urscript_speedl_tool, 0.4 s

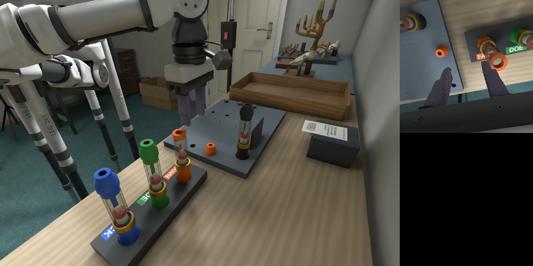R -23 201 397, -1 100 0, -54 0 -84, 48. Camera 387, -2 54 84, 100 4 0

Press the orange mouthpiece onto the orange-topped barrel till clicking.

speedl(in_tool([0.003, -0.149, 0.152, 0.00, 0.00, 0.00]), a=5)
rq_move(143)
